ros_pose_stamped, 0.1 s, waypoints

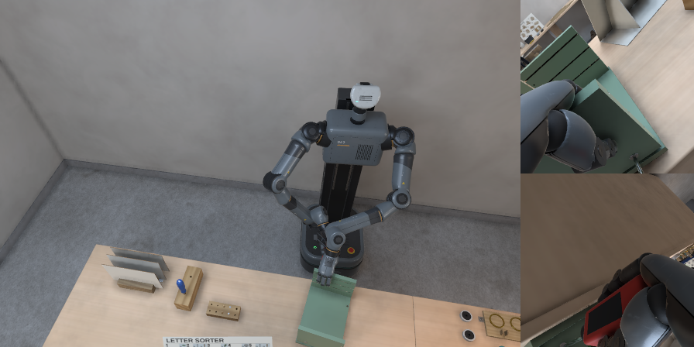R 496 -90 34, 98 -18 -3, 14 86 -50, 35, tips 5 20 121, 25 67 124, 6 75 125, -14 68 122. L 641 -118 107, 3 -1 -100, -97 23 -3, 9, tips 16 -44 121, 26 -69 125, 6 -69 124, -15 -70 121. Base. Camera 1434 -253 1778, -64 -10 -77, -12 99 -4
right_pose: {position: {x: 0.4963, y: -0.0902, z: 0.0337}, orientation: {x: -0.121, y: 0.708, z: -0.240, w: 0.653}}
right_gripper: {position: 0.0346}
right_thumb: {thumb_x: 0.0052, thumb_y: 0.0201, thumb_z: 0.1214}
right_index: {index_x: 0.0254, index_y: 0.0674, index_z: 0.1245}
right_middle: {middle_x: 0.0056, middle_y: 0.0751, middle_z: 0.1250}
right_ring: {ring_x: -0.0144, ring_y: 0.0677, ring_z: 0.1219}
left_pose: {position: {x: 0.6411, y: -0.1177, z: 0.1074}, orientation: {x: -0.621, y: 0.783, z: -0.013, w: 0.011}}
left_gripper: {position: 0.0090}
left_thumb: {thumb_x: 0.0163, thumb_y: -0.0439, thumb_z: 0.1213}
left_index: {index_x: 0.0255, index_y: -0.0692, index_z: 0.1245}
left_middle: {middle_x: 0.0056, middle_y: -0.0695, middle_z: 0.1238}
left_ring: {ring_x: -0.0146, ring_y: -0.0695, ring_z: 0.1206}
base: {forward: 0.0000, left: 0.0000, turn_left: 0.000}

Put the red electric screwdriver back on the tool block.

right_pose: {position: {x: 0.4778, y: -0.0880, z: 0.0344}, orientation: {x: -0.118, y: 0.711, z: -0.237, w: 0.651}}
right_gripper: {position: 0.0191}
right_thumb: {thumb_x: 0.0206, thumb_y: 0.0656, thumb_z: 0.1035}
right_index: {index_x: 0.0237, index_y: 0.0411, index_z: 0.1139}
right_middle: {middle_x: 0.0056, middle_y: 0.0565, middle_z: 0.1194}
right_ring: {ring_x: -0.0143, ring_y: 0.0651, ring_z: 0.1213}
left_pose: {position: {x: 0.6370, y: -0.1151, z: 0.0885}, orientation: {x: -0.623, y: 0.782, z: 0.001, w: 0.000}}
left_gripper: {position: 0.0000}
left_thumb: {thumb_x: 0.0250, thumb_y: -0.0830, thumb_z: 0.0943}
left_index: {index_x: 0.0235, index_y: -0.0402, index_z: 0.1138}
left_middle: {middle_x: 0.0056, middle_y: -0.0539, middle_z: 0.1186}
left_ring: {ring_x: -0.0136, ring_y: -0.0621, ring_z: 0.1190}
base: {forward: -0.0001, left: 0.0000, turn_left: -0.001}
